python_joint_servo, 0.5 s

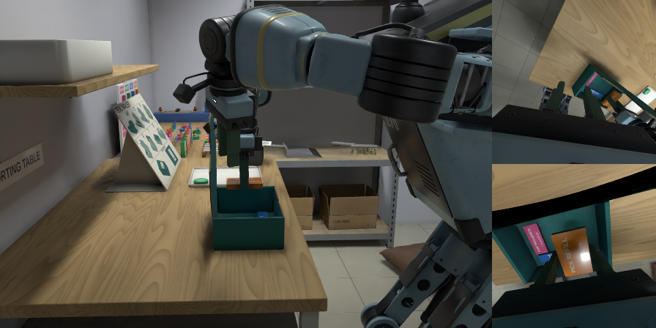R joints 120 21 -104 100 92 -77 78, 467 -52 115, -1 0 -100, 2 -100 0, 55. L joints 122 53 -86 104 -76 87 -107, 497 236 248, 1 -24 -97, 37 -90 23, 36. Torso joints 420. Base. Camera 476 1060 439, -1 -97 -25, -100 1 -1
right.servo_j([2.087, 0.358, -1.810, 1.747, 1.612, -1.346, 1.359])
right.gripper.move(0.055)
left.servo_j([2.130, 0.934, -1.494, 1.809, -1.318, 1.525, -1.872])
left.gripper.move(0.036)
torso.move(0.420)
base.move(0.000, 0.000, 0.000)

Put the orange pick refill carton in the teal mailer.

right.servo_j([1.939, 0.189, -1.869, 1.524, 1.515, -1.249, 1.335])
right.gripper.move(0.053)
left.servo_j([2.131, 0.935, -1.493, 1.811, -1.317, 1.525, -1.872])
